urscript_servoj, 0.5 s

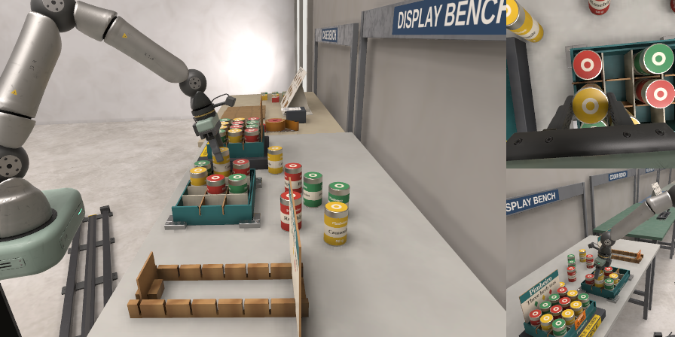R joints -45 28 -33 106 11 37 23, 562 142 118, 26 -7 -96, -26 -97 0, 51. Torso joints 479. Base. Camera 467 -835 449, 18 91 -36, 98 -21 -5
servoj([-0.7809, 0.4859, -0.5766, 1.8561, 0.1991, 0.6379, 0.4045])
rq_move(137)
set_torso([0.479])
set_base([0.000, 0.000, 0.0000])

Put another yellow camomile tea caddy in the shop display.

servoj([-0.7430, 0.5483, -0.5261, 1.8868, 0.2279, 0.5418, 0.3940])
rq_move(160)
set_base([0.000, 0.000, -0.0001])
